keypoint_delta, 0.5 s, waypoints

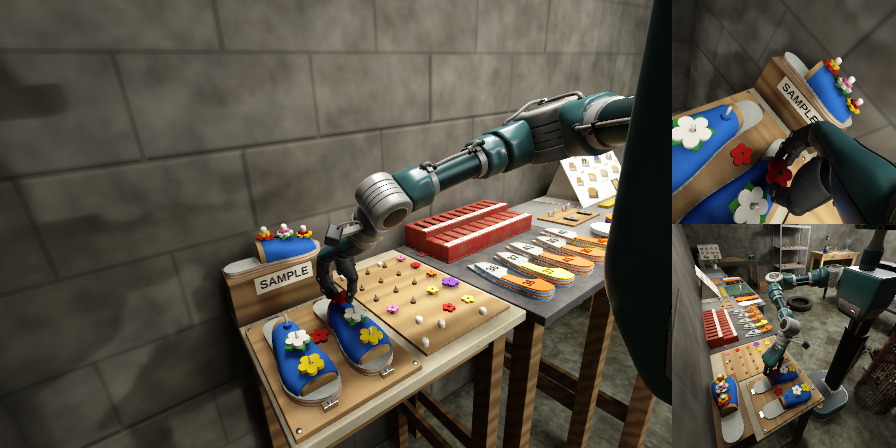R -26 323 531, 0 100 0, -74 0 67, 29, tips 15 25 124, 24 68 125, 6 69 125, -10 42 56, -22 41 51. Base. Camera 419, -3 32 95, 99 10 0

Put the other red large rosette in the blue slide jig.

R500500499490500510511500491t501501500i500499500m500499500r500501500l500500500 B500500500
